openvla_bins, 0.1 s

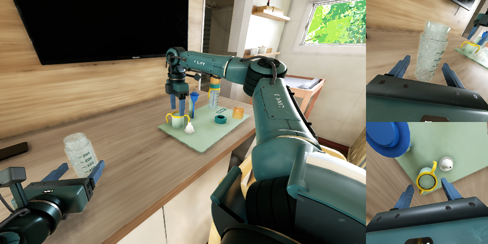R -24 -53 619, -1 88 48, 48 42 -77, 70. L -264 118 377, -12 -32 94, 99 -5 11, 81. Base. Head -49 29. Camera 336, 0 -88 -48

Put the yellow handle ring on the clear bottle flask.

128 130 129 128 128 128 162 127 127 131 128 128 128 159 128 128 128 128 128
